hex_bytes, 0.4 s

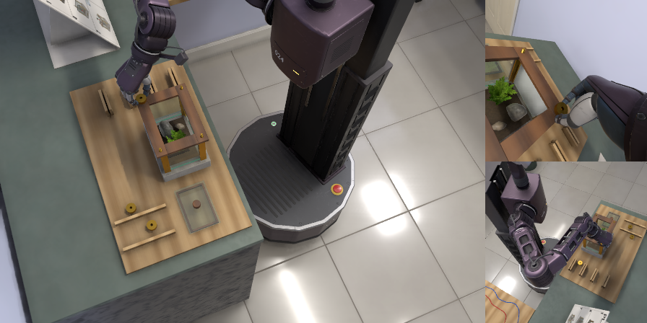R -217 1028 632, 0 100 0, -70 0 -71, 12, tips 11 21 105, 13 53 106, 6 38 58, -8 33 53, -18 34 48. Base. Camera 2066, 2 91 42, 100 -2 0

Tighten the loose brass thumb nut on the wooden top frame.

800800800800800800C8A79878A80E83686E815800800800800800800800800800800800800
